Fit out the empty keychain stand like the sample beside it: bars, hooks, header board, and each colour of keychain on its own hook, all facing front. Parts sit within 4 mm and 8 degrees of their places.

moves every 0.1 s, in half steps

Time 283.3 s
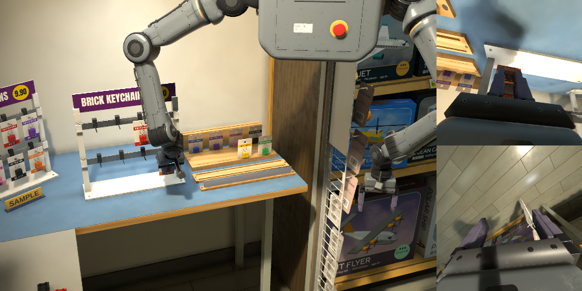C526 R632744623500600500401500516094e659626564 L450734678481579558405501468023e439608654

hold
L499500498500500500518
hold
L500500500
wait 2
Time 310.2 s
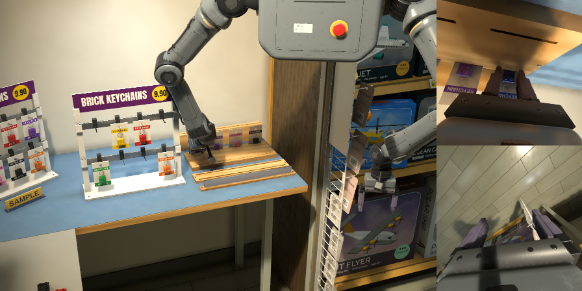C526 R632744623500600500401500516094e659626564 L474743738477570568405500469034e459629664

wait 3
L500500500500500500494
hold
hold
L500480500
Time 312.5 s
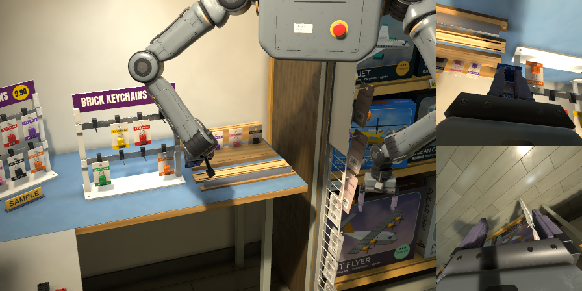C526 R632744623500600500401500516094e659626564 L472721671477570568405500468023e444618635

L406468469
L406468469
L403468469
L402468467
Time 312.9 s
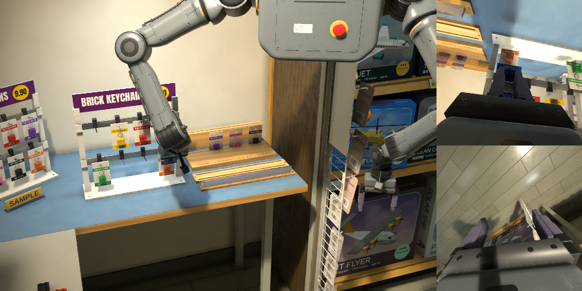C526 R632744623500600500401500516094e659626564 L451714664478570568405500469023e435604635

L405468468
L405468468
L405468468
L405468468
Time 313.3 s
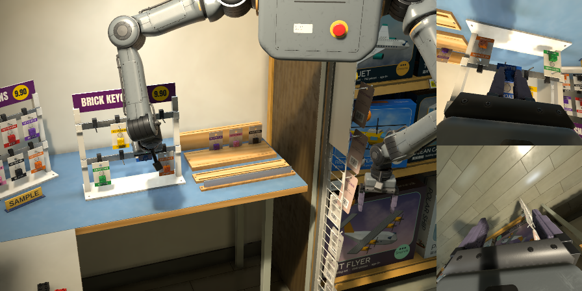C526 R632744623500600500401500516094e659626564 L430706657478570568405500469023e431594637

L405468468
L405468468
L405468470
L408472478
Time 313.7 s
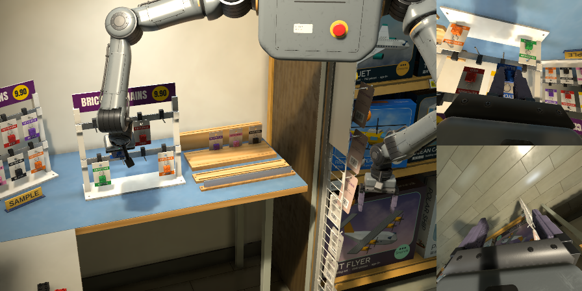C526 R632744623500600500401500516094e659626564 L411700650478570568405500469023e429588638

L413478486
L433488496
L455496506
L477500506
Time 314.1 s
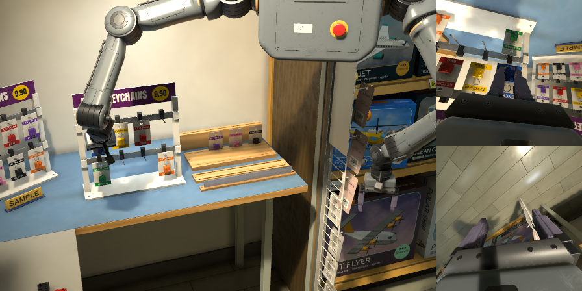C526 R632744623500600500401500516094e659626564 L396697650478570568405500469023e429587637

hold
hold
L501500502
hold
hold
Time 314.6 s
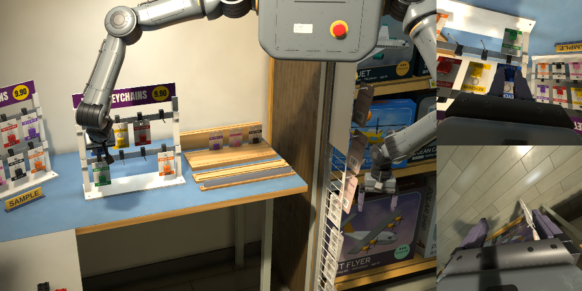C526 R632744623500600500401500516094e659626564 L396697650477570568405500468023e429587637

L497500510
L492500520
L492502526498500501500
L492504523
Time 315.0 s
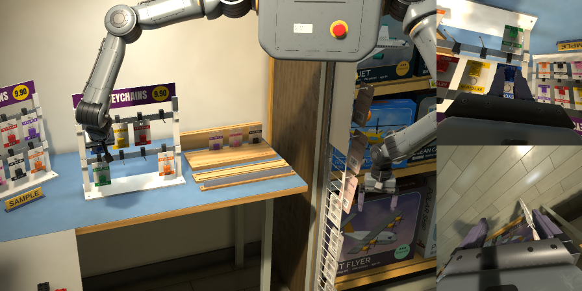C526 R632744623500600500401500516094e659626564 L394697653477570568405500468023e429586639

L492504523
L492502523
L494502522
L495504516
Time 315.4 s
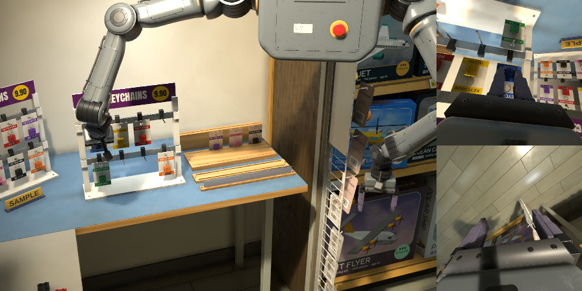C526 R632744623500600500401500516094e659626564 L393698658477570568405499468023e429585641

L497504510
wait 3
L500500500500500500518
hold
hold
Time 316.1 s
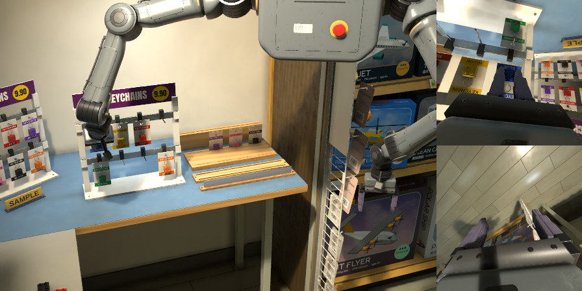C526 R632744623500600500401500516094e659626564 L392699660477570568405499468023e429586641

hold
hold
hold
hold
hold
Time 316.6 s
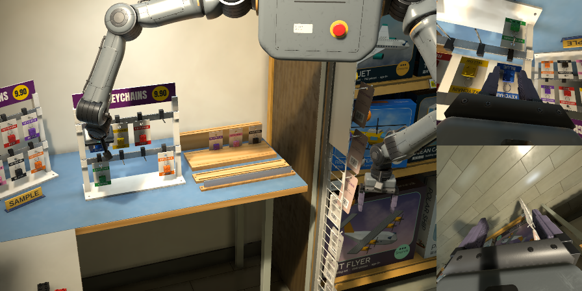C526 R632744623500600500401500516094e659626564 L392699660477570568405499468041e429586641

L508496480
L521492458
L550494454
L579500465
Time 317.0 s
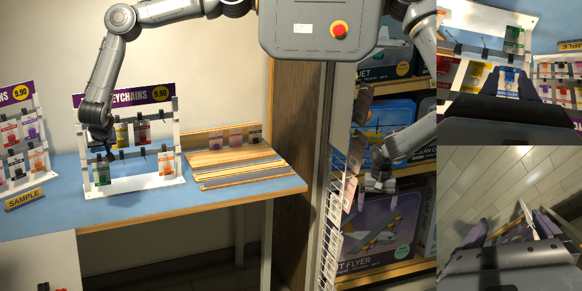C526 R632744623500600500401500516094e659626564 L398697653477570567405499468041e429586639

L592512490
L595522512499502498500
L597526529496502498500
L596528534e504514512
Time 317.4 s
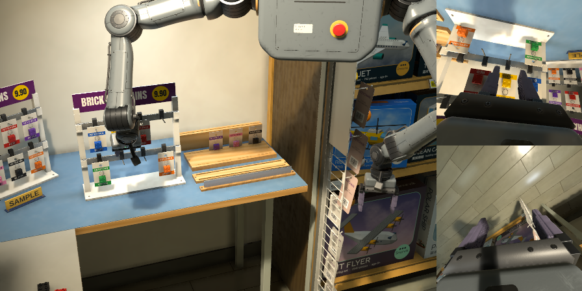C526 R632744623500600500401500516094e659626564 L419701654478571567405499469041e429587640

L595528532497500500500
L595528532496500498500
L594528531
L593530534498500497500
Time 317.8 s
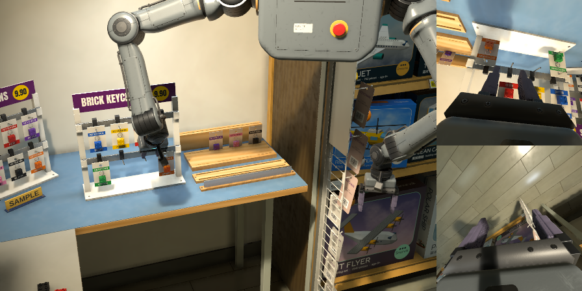C526 R632744623500600500401500516094e659626564 L440707661478573565405499469041e431592640

L595530532496500498500
L595528532
L595528532496500498500
L597528531
